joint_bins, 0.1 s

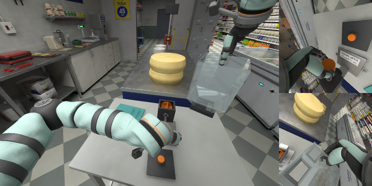R joints 141 68 -100 82 -119 117 -149, 549 -251 413, -14 10 -99, 82 -54 -17, 0, tips 13 34 104, 18 43 104, 3 43 104. L joints 95 32 -71 120 71 -87 12, 454 -81 170, 80 8 -59, 17 92 35, 39, tips 12 -12 104, 17 -63 105, 4 -64 105. Torso joints 192. Base. Head 3 23. Camera 190 3 529, 83 5 -56, 5 -100 -1

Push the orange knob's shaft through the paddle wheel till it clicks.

128 128 128 128 128 128 128 0 128 128 128 128 128 128 128 128 128 128 128 129 123 128 131 123 76 128 128 128 128 128 128 128 128 128 128 128 128 128 128 128
